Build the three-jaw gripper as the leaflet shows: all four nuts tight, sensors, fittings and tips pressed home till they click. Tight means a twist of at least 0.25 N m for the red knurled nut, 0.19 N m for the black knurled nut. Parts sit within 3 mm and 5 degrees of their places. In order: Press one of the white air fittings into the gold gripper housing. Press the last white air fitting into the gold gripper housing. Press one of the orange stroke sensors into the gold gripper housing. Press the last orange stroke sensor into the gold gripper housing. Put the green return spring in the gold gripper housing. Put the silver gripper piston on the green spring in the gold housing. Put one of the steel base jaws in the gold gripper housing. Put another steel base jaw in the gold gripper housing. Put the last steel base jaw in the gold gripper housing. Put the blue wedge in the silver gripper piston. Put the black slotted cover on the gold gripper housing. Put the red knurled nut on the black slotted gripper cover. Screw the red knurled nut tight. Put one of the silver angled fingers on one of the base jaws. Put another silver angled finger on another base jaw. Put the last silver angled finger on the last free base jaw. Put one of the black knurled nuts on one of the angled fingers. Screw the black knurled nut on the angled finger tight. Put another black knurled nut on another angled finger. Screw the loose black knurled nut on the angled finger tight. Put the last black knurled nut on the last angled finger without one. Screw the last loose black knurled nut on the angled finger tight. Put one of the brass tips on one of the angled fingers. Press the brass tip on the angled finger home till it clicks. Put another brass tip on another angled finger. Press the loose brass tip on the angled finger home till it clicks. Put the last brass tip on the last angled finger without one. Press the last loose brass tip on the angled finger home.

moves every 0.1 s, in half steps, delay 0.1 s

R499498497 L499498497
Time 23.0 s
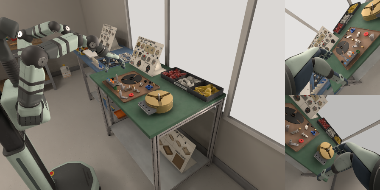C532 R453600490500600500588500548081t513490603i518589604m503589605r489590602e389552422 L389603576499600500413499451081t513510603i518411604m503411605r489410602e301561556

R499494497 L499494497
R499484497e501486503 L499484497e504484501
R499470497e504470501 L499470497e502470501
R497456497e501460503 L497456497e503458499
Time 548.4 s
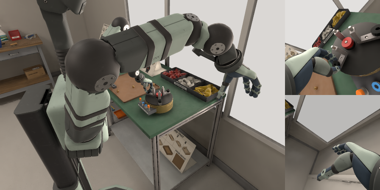C532 R562570360500600500598500522081t513490603i518589604m503589605r489590602e476525322 L499658516499600502418500442016t514475604i520447605m506446605r492466549e468543486

L497498503500554500500t499481494i498509497r499499499
L497500503500528500500t499482494
hold
Lt498482494i499508497m500509496
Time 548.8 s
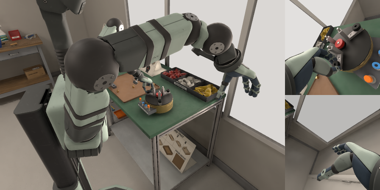C532 R562570361500600500598500522081t513490603i518589604m503589605r489590602e476525322 L499658516499600501402500478016t514475604i520447605m505446605r491464547e461545495

hold
Lt499490497i499505499m500505498
Lt500499500i499500500m500501500
L497500503500494500500t500501500i499499500m499500500
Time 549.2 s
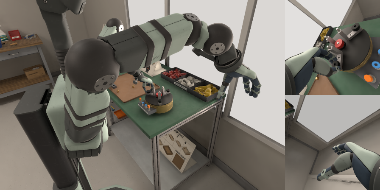C532 R562570361500600500598500522081t513490603i518589604m503589605r489590602e476525322 L499658516500600501402500478017t514476604i520447605m506446605r491464547e461545495

L497500503500484500500m499500500
L497500501500468500500t500501500i500499500m500499500
L496500501500448500500
L496500499499432502500t500504500i500496500m500495500e541488448
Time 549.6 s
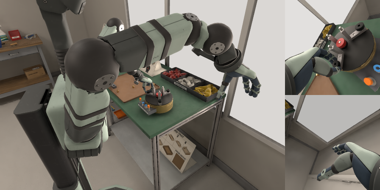C532 R562570361500600500598500522081t513490603i518589604m503589605r489590602e476525323 L499658516500600501406500466020t514478605i520445605m505445606r491464547e462544493

L499498497499424502500i500496500
L499498497501422498500m500497500
L499498497503418499500i500499500r500501504
L499498497502414501500t499500500
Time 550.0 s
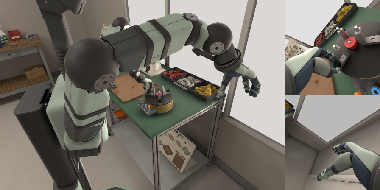C532 R562570361500600500598500522081t513490603i518589604m503589605r489590602e476525323 L498658516499600501444500417028t514481605i520440605m505440606r491464547e477544475

L498498499500410500500r500501504
L498500499501400498500r500501504
L497500501501390498500r501501504
L497500501500388500500
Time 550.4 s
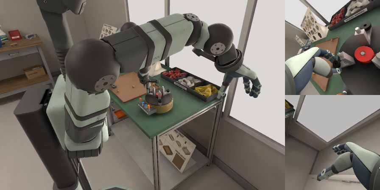C532 R562570360500600500598500522081t513490603i518589604m503589605r489590602e476525322 L499658516500600501511501401028t513481605i520441605m505440606r491466553e484548465

L500500500500388500500r500500502
L498500499500390500500r500500501
L496500499500394500500
L496500499500410500500
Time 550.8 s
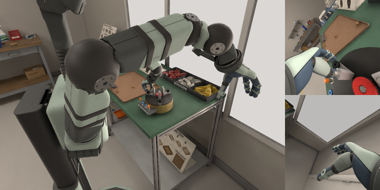C532 R562570360500600500598500522081t513490603i518589604m503589605r489590602e476525322 L499658516500600501575501434028t513481605i520441605m505440606r492466555e487554469

L498498499500432500500
L499498497500462500500
hold
hold
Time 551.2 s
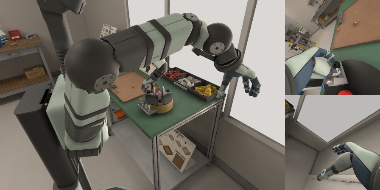C532 R562570361500600500598500522081t513490603i518589604m503589605r489590602e476525322 L499658516499600501598501480028t513481605i520441605m505440606r492466555e487560477

hold
L497500501498504499500t500498500i500502500m500503499
L499502504498510499500t500495500i500505500m500506499
L497502501500518500500i500505500
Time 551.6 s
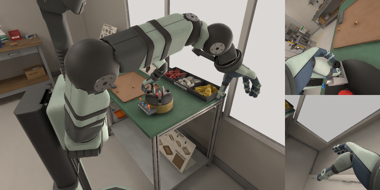C532 R562570360500600500598500522081t513490603i518589604m503589605r489590602e476525322 L499658516499600501598501479027t513481605i520441605m505441606r492466555e487560477

L498500499500526500500t500495500i500505500m500505500
L499498497500542500500t500496499i500502500m500501500
L497498497500560500500t501486496i499505498m500505498r500500498
L496498499500584500500t501478491i499509496m499510495
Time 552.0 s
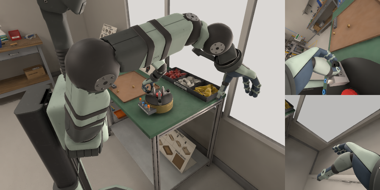C532 R562570361500600500598500522081t513490603i518589604m503589605r489590602e476525322 L499658516499600501591501459019t514477605i520447605m505445606r492466555e487558474

L496498501500602500500t501477491i498510496m499511495r500500497
L496498501500610500500t500477491i498511497m499512495
L496498501500610500500r500500498
L495498503500610500500t499478491r500500498
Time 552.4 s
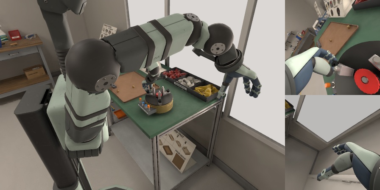C532 R562570360500600500598500522081t513490603i518589604m503589605r489590602e476525322 L500658516499600500542501409015t515474604i519448605m504446605r492466552e486551466

L495498503500608500500r500500498
L495498503500596500500e469480542
L494498504500584500500t497479492i499509496m501510496r500500498e466486552
L494498504500580500500t497480493r500500498
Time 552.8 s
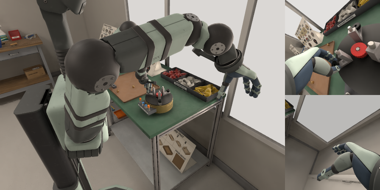C532 R562570360500600500598500522081t513490603i518589604m503589605r489590602e476525322 L499658516499600501465500406015t515475604i519448605m504447605r492466550e480545470

L494498504500578500500t496481493i499509497
L494498504498578499500r500499498
L494498504498578499500
L496498505501572498500
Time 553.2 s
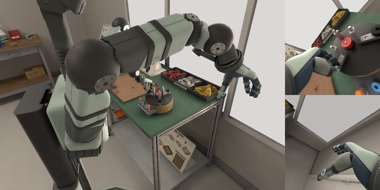C532 R562570360500600500598500522081t513490603i518589604m503589605r489590602e476525322 L499658516499600500418499442015t514475604i519448605m506446605r492466548e468543487

L496498505501556498500
L496498505500528500500t496482493i499508497r500499500
Lt496482494m499510496
hold
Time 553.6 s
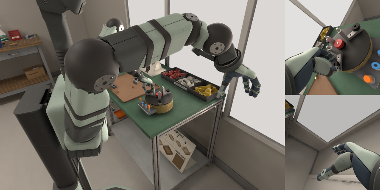C532 R562570361500600500598500522081t513490603i518589604m503589605r489590602e476525322 L499659516499600500402499478015t514475604i520448605m506446605r492465547e461546496

Li499507498
L497498501
hold
L497500501
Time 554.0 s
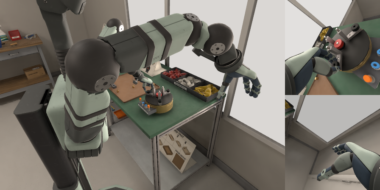C532 R562570360500600500598500522081t513490603i518589604m503589605r489590602e476525322 L499659515499600501402499478016t513475604i520448605m505446605r492464547e461546495

hold
L497498503t498488496i499504498m500507497
L496498505t500497499i500501499m500502499
L495500509500496500500t500501500i500499500m500499500
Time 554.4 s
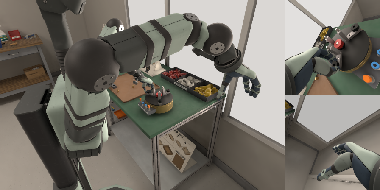C532 R562570361500600500598500522081t513490603i518589604m503589605r489590602e476525323 L499659515499600501402499478016t512475604i520448605m505445605r492464547e461546495

L496498507500486500500t500501500
L496498505500472500500t499501500i500499500m500499500
L497500503500452500500
L497500501500434500500t499503500i499497500m500497500e539490452
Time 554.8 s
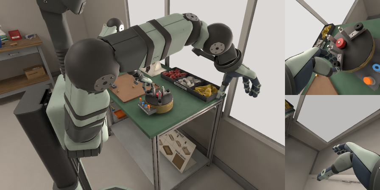C532 R562570361500600500598500522081t513490603i518589604m503589605r489590602e476525323 L499658516499600500405499468020t513477604i520445605m505444606r492464547e462545494

L498500499502426501500t499504500i499496500r500501503e550492439
L499498497502422501500t499504500m500497500r500502505
L499498497500420500500t500502500r500502505
L499498497500414500500r500501505
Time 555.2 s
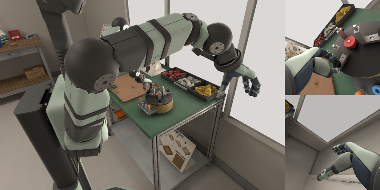C532 R562570361500600500598500522081t513490603i518589604m503589605r489590602e476525323 L499658517499600501435500424027t512481604i520441605m505441606r492465550e472543481

L498498499500410500500
L498500499502402501500
L498500499502392501500r500500501
L500500500500388500500r500500501
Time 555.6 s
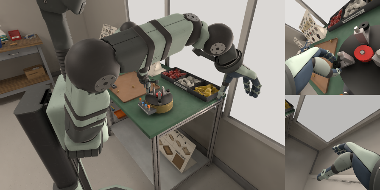C532 R562570360500600500598500522081t513490603i518589604m503589605r489590602e476525323 L499658516499600500496500400029t512481604i520440605m505440606r492466554e483547467

L500500500501388498500
L498500499500390500500
L496500499500392500500
L496500499500404500500
